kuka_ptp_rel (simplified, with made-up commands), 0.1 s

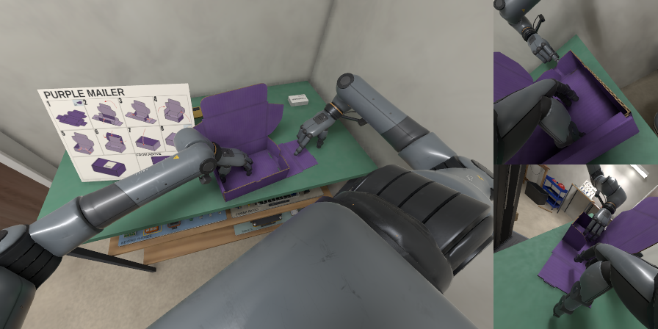R joints -22 63 25 98 109 -92 -84, 345 -487 34, 0 10 -99, 22 97 10, 63, tips 24 -7 124, 29 102 125, 6 44 79, -13 40 68. L joints 62 19 -75 98 72 -52 -15, 404 -199 18, 1 -1 -100, 20 98 -1, 72, tips 17 -2 123, 28 -91 125, 6 -91 124, -17 -92 121. Torso joints 666. Base. Head -35 55. Camera 107 -39 560, 47 -33 -82, -57 -82 0

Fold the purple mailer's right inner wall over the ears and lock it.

R: GRIP(68.9)
L: GRIP(77.6)
